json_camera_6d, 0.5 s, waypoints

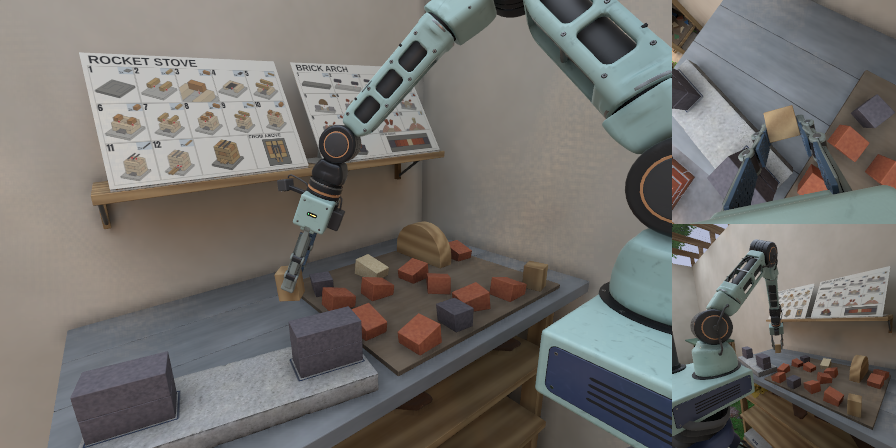R -86 105 721, -34 88 33, 17 -28 94, 43. Base. Camera 1222, -5 -96 -27
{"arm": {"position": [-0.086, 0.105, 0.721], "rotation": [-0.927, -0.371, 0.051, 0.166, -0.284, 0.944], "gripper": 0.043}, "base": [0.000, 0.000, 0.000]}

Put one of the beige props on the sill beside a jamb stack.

{"arm": {"position": [-0.178, 0.182, 0.560], "rotation": [-0.859, -0.305, -0.412, -0.346, -0.247, 0.905], "gripper": 0.034}, "base": [0.000, 0.000, 0.000]}
